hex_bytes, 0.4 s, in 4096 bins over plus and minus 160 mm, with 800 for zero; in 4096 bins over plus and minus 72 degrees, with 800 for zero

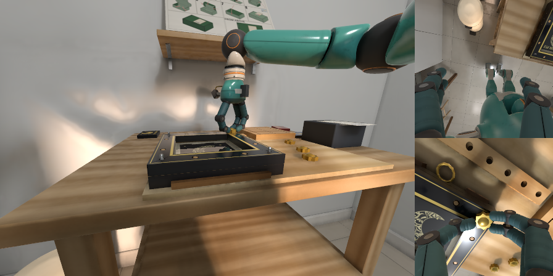R 74 77 415, 0 100 0, 71 0 71, 20, tips 0 -21 130, 12 16 131, -12 15 130. L -278 -144 85, 0 100 0, 93 0 37, 126, tips 0 75 145, 12 -74 147, -12 -74 147. Base. Camera 925, 0 22 97, 100 0 0

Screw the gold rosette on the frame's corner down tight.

7F17FA7FB7FF7F8CB8F64800800800800800800800800800800800800800800800000800800800800800800800800800800800800
